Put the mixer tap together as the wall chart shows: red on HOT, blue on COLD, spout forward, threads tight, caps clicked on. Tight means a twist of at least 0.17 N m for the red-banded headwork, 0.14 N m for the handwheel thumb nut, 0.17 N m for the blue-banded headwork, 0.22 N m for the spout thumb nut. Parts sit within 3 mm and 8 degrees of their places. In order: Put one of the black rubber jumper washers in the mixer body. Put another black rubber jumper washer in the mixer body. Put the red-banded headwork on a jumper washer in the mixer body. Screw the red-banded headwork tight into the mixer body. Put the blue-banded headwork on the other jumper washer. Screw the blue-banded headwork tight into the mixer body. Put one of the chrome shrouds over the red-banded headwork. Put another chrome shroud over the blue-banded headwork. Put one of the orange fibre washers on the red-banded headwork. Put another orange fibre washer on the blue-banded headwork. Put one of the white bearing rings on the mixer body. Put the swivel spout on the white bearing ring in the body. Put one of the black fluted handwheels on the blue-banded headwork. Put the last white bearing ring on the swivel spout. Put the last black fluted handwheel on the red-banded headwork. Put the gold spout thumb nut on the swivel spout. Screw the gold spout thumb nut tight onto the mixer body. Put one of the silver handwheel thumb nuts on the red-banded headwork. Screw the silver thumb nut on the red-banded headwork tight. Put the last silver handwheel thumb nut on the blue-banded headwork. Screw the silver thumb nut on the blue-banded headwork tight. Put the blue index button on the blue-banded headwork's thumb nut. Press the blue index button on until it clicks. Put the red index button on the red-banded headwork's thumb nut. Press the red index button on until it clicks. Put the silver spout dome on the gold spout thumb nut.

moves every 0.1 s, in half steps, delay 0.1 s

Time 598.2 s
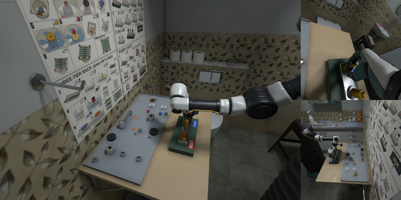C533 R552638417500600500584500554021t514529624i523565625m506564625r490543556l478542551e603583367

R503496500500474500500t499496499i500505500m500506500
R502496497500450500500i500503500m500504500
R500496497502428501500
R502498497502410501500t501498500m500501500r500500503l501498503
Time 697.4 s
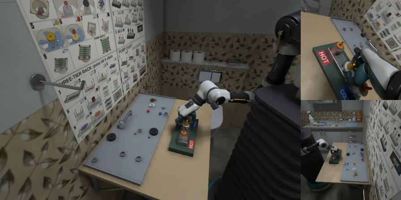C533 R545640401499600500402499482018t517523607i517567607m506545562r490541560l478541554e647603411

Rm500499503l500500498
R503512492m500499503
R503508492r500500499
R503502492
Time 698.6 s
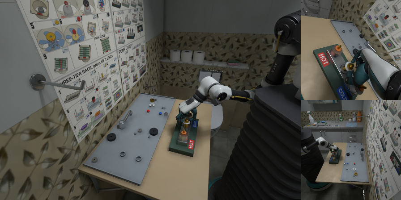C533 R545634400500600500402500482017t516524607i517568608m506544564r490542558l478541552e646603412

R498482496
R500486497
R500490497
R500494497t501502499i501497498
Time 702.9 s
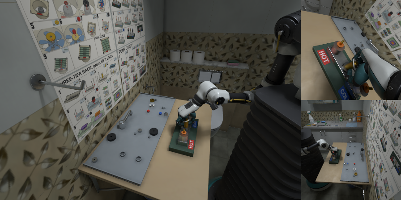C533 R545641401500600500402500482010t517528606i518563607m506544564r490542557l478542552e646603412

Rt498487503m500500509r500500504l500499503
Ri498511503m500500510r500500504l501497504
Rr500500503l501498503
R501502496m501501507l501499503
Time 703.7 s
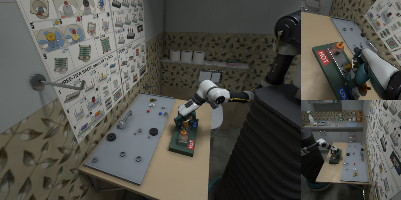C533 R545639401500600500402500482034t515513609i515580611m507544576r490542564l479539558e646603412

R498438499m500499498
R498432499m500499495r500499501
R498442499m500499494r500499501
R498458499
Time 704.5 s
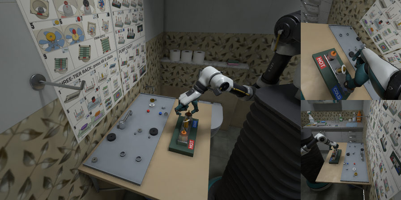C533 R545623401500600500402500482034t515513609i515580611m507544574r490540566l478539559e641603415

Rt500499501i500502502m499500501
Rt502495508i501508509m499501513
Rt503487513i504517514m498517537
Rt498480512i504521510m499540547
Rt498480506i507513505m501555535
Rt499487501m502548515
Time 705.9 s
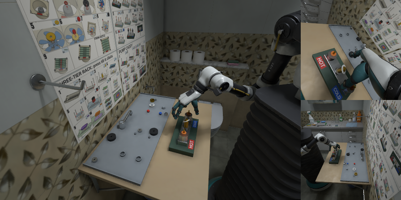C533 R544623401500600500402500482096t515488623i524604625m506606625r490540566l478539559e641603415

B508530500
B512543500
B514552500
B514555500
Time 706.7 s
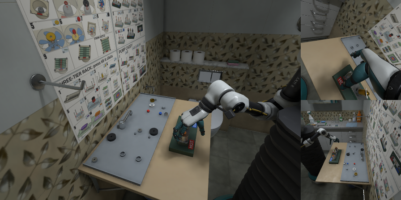C533 R541622363500600501402501482096t515488623i524604625m506606625r490540566l478539559e638603381

hold
hold
hold
hold
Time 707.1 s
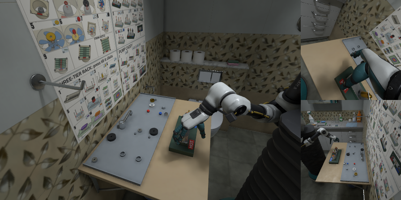C533 R541623361500600500402500482096t515488623i524604625m506606625r490540566l478539559e638603376

hold
hold
hold
hold
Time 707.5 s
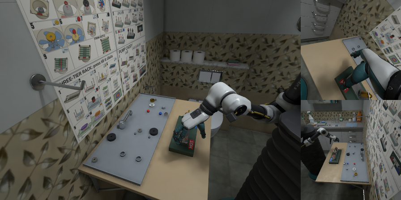C533 R541622360500600500402500482096t515488623i524604625m506606625r490540566l478539559e638603375

hold
hold
R500496500500504500500t500504501i500496500m500495500
R501496506500508500500t500512501i500488500m500488500
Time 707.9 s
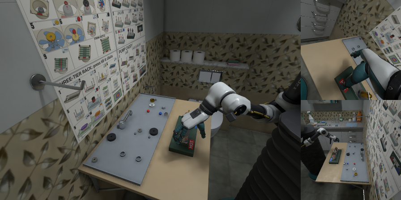C533 R541623361500600500402500482096t515488623i524604625m506606625r490540566l478539559e638603375

R501496513500514500500t500512501m500488500
R502494521500520500500t500513500i500493499m500488500
R503492530500526500500t500512500i500491499m500488500
R505492538502534501500t500513500i500488500m500488500
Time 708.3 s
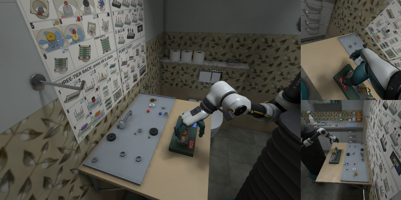C533 R542622365500600499400500494074t515503624i524592625m506592625r490540566l478539559e639603377

R504490545503542500500t500514500i500488500m500488500
R505490551501548498500t500501500i500497500m500496500
R505490561500554500500t500509499i500496500m500496499r500500499
R508492570502562501500t500502500i500495500m500495500r500500501
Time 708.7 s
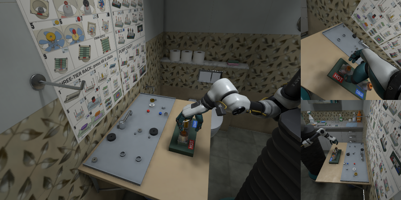C533 R543620376500600500404500527052t515514624i524580625m506580625r490540566l478539559e640601382

R508492575503568500500i500495500m500495500
R508494575501568498500i500499500m500499500r500500501
R505498568500560500500t501515498i499493499m500495499r500500498l501501499
R504506552502548501500t500502500i500499500m500499500r500500499l501500500
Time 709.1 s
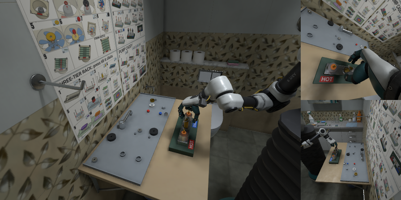C533 R545619392500600500427500569044t515517624i524576625m506576625r490540566l478539559e637597392

R504512532501530498500t500509498i500494499m500494499r500500499l500500499
R502514514501516498500t499494501i501502501m500501501r500500501l500500501
R500514503
R500512497
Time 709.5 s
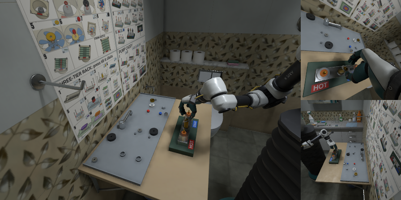C533 R545622399500600500442500582034t515523624i524572625m506573625r490540566l479539559e635595397

R500508497i500501500
hold
R498500499
hold
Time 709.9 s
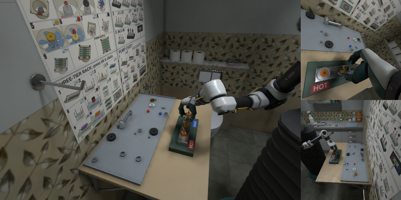C533 R545624399500600500442500582040t515519625i524574626m506574625r490540566l479539560e636596395

R500498497
hold
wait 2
R500506497500502500500
R501514498500504500500
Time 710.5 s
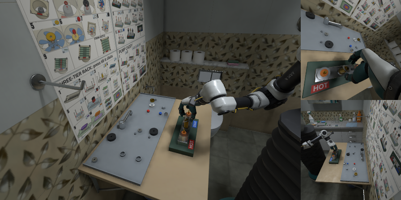C533 R545624399500600500442500582040t515519625i524574626m506574625r490540566l479539560e636596395

R501526498
R501534498
R500534497
R500528497
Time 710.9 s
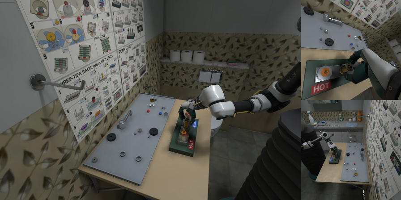C533 R546631399501600500444500583040t515519625i524574626m506574625r490540566l479539560e638597392

R500520497
R498512499
hold
R500500497
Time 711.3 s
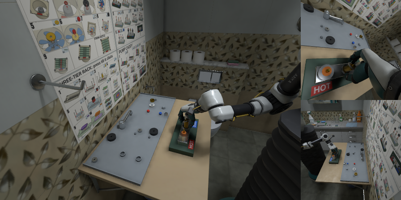C533 R546635399500600500444500583040t515519625i524574626m506574625r490540566l479539560e639598390

hold
hold
Rt500506500i500494500m500495500
hold
Ri500494500m500495500
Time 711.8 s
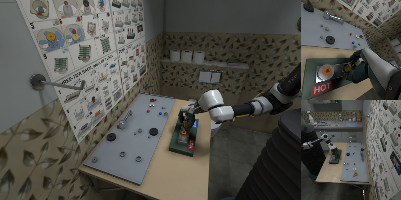C533 R546635399500600500444500583035t515522625i524571626m506572626r490540566l479539560e639598390

Rt501504499i500497499m500498499
Rt501513497i499493498m500494498r500500498l500500498
Rt501505499i500497499m500497499r500500499l501500500
Rt501510498i499494499m500494499r500500498l500500498
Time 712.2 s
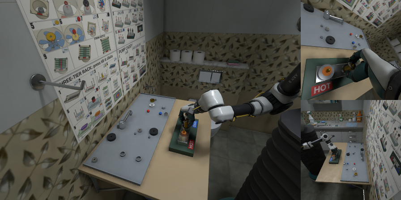C533 R546635399500600500444500583020t515530623i523564624m506566624r490540565l479539559e639598390

Rt501515495i499493498m500494498r500500497l501500497
Rt499495501i500503501m500502501r500500501l500500501
Ri501505502l500500502
Rt499492502i501506502m500505502r500500502l500500502
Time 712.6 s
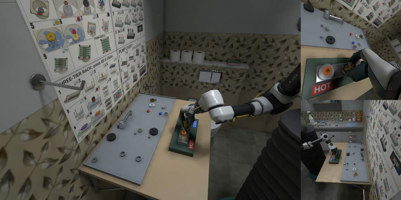C533 R546635399500600500444500583019t515530623i523564625m506564624r490540564l479539558e639598390

Rt500496501i500503500m500502501r500500501l500500501
Rt501500500i500500499
R500496497t500502500
R500492497i500499500
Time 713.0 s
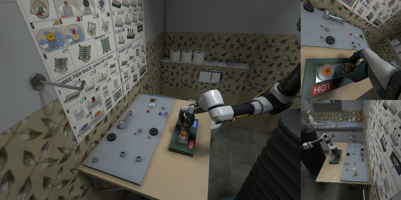C533 R546635399500600500444500583027t515525625i524567625m506567626r490540566l478539559e639598390

R500490497t500501500
R498490499
R498492499
R500492497
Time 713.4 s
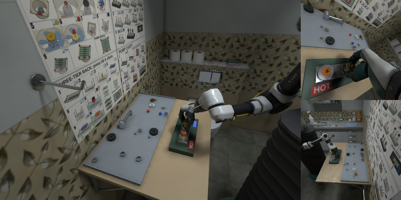C533 R546634399500600500444500583026t515527625i524567625m506567626r490540566l478539560e639598391

R500492497
hold
R500496497
R500496497
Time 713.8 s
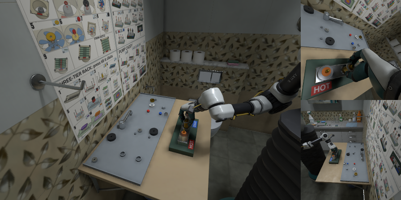C533 R546633399500600500444500583026t515527625i524567625m506567626r490540566l478539560e638598391

hold
hold
hold
R498500499
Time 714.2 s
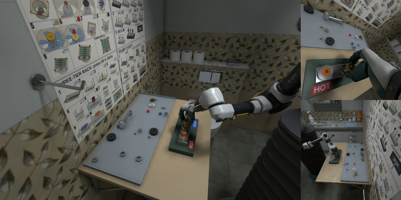C533 R546633399500600500444500583026t515527625i524567625m506567626r490540566l478539560e638598391

R500504497
R500510497
R501514498
R501514498
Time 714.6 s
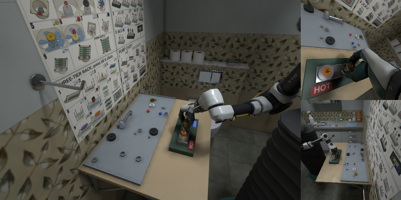C533 R546635399500600500444500583026t515527625i524567625m506567626r490540566l478539560e638598390

R500514497
R500512497
R498506499
hold
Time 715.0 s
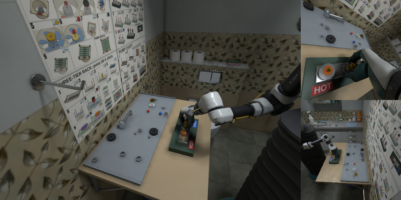C533 R546638399500600500444500583026t515527625i524567625m506567626r490540566l478539560e639599389

hold
R500498497
hold
hold
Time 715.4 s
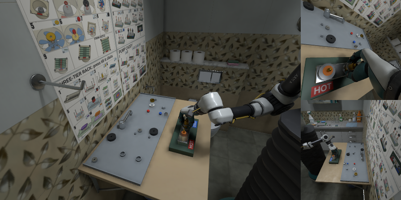C533 R546638399500600500444500583026t515527625i524567625m506567626r490540566l478539560e639599389

Rt500497500i500503500m500503500
Rt500491500i500509500m500509500
Ri500509500
hold
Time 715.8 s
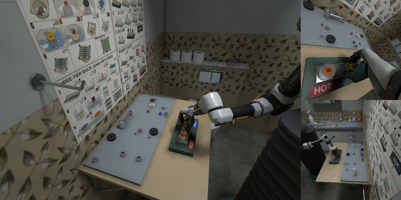C533 R546638399500600500444500583036t515522625i524572625m506573626r490540566l478539560e639599389

hold
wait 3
R500500497
hold
R500502497
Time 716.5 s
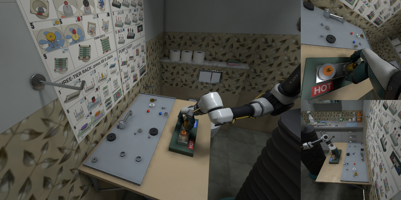C533 R546638399500600500444500583044t515518625i524576625m506576626r490540566l478539560e639599389

hold
R498502499
hold
hold
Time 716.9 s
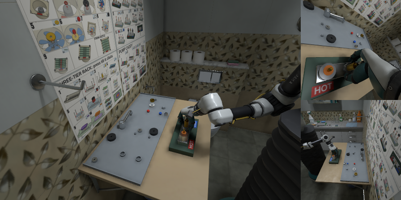C533 R546639399500600500444500583044t515518625i524576625m506576626r490540566l478539560e639599388

R500498497
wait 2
R501490498
R501478498
R500464497
R498450499
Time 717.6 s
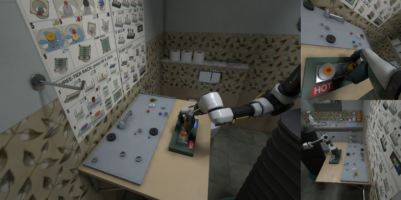C533 R546637399500600500444500583044t515518625i524576625m506576626r490540566l478539560e639599389

R498442499
R500440497
R500452497
R500466497
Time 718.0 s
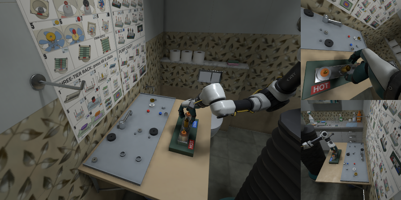C533 R546627399500600500444500583044t515518625i524576625m506576626r490540566l478539560e637597394

R500484497
hold
hold
B503501500
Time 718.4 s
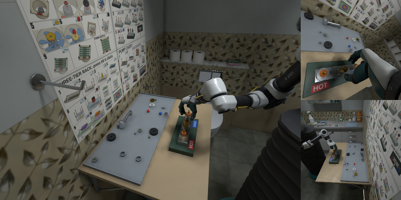C533 R546622399500600500444500583044t515518625i524576625m506576626r490540566l478539560e635596396

B512502500
B523504500
B533507500
B540508500
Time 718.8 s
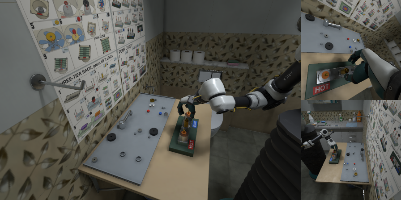C533 R542622397500600500444500583044t515518625i524576625m506576626r490540566l478539560e630596394

B541508500
B538507500
B529506499
B519504499
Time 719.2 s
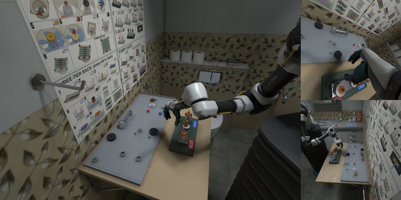C533 R524623390501600500444500583044t515518625i524576625m506576626r490540566l478539560e614596388

hold
hold
hold
hold
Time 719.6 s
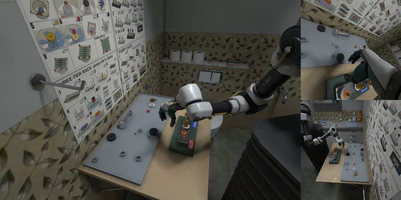C533 R521622389500600500444500583044t515518625i524576625m506576626r490540566l478539560e611595387

hold
hold
hold
hold
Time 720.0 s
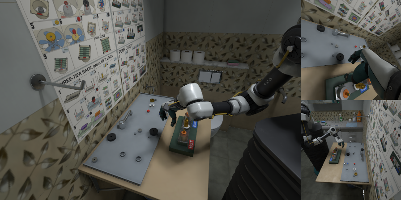C533 R521622389500600500444500583044t515518625i524576625m506576626r490540566l478539560e610596386

hold
R493498503500498500500t500506500i500495500m500494500
R480500508500494500500
R462502519500490500500i500495500
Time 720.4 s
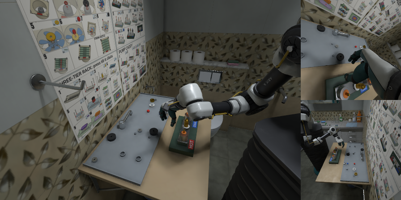C533 R520623389500600500443500582042t515519625i524575625m506575626r490540566l478539560e610595387

R446506527500484500500t500504499i500498500m500498499
R427508539500478500500t501510498i499495499m500495498r500500498l501500498
R412510550500474500500t500499500i500499500m500499500r500500501l501500500
R401512554502470501500t500497500r500500501
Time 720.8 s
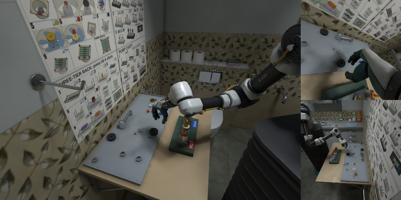C533 R509624396501600500434501575029t515526624i524570625m506569625r490540566l479539559e603591395

R395514560500468503500m500502501r500500501l500500501
R392516560499468502500
R392516560502468501500
R400518556502470501500
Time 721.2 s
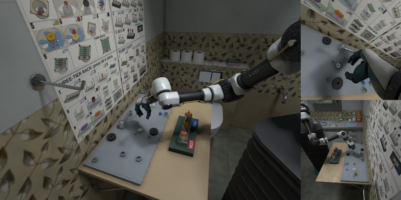C533 R487628409501600499419501558031t515524624i524570625m506570625r490540566l479539559e587587398

R405520552500470503500
R416522548500474503500
R430524538500478503500
R452524525502486501500
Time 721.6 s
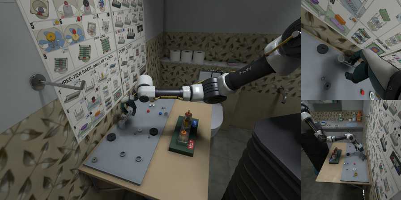C533 R467633421501600499408502540032t515523624i524570625m506570625r490540566l479539559e567583391

R476524510503492502500
R494522501
R501518498
R504512498
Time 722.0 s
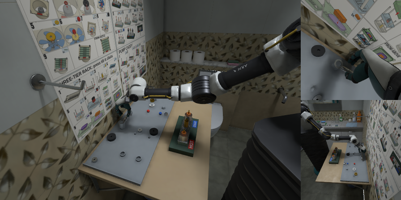C533 R460639425501600500406501533032t515523624i524570625m506570625r490540566l479539559e556579386

R502506497
R502502497
hold
hold
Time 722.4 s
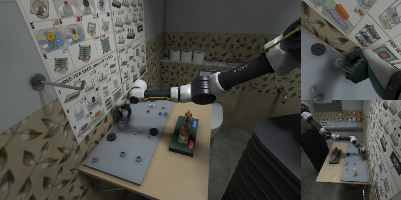C533 R460642424501600500406500533032t515523624i524570625m506570625r490540566l479539559e555579385

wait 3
R504492498
R507492497
hold
hold
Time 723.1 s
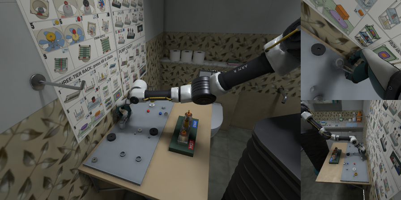C533 R460641424500600501406500533032t515523624i524570625m506570625r490540566l479539559e556579385

hold
R500498503
R498502506
R499506504
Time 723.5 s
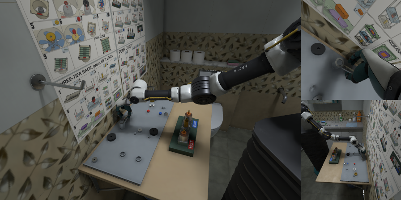C533 R460642425500600500406500533032t515523624i524570625m506570625r490540566l479539559e556579385

R500510500
R503518500
R501522498
R504520498
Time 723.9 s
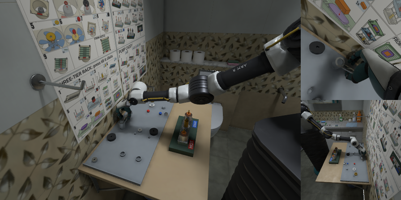C533 R460646426501600500406500533032t515523624i524570625m506570625r490540566l479539559e553577384

R504512495
hold
R504496498
hold
